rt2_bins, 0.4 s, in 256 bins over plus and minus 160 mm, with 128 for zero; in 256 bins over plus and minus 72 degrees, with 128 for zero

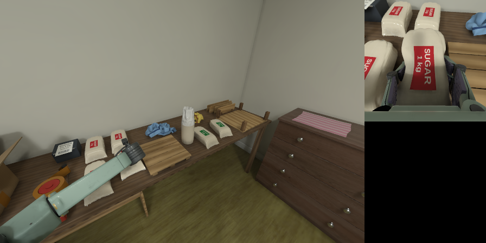R 842 56 83, 72 21 -65, 28 -96 0, 74. Base. Camera 241 -34 597, 81 -32 -48, -37 -93 0

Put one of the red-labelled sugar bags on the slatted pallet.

0 128 126 129 128 128 128 106 128 128 128
